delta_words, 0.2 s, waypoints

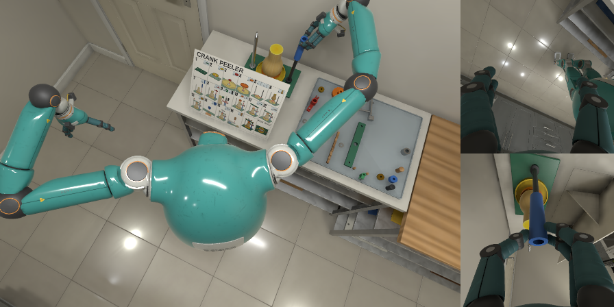R 301 833 740, -48 87 9, -22 -2 -97, 20, tips 0 -19 145, 12 18 146, -12 19 147. L -511 854 358, 0 100 0, 100 0 10, 126, tips 0 75 145, 12 -74 147, -12 -74 147. Base. Camera 1131, 0 95 30, 100 0 0

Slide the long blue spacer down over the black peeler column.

R down 36 tipright 1 close 15t500521491i500485494m500484494 L right 1
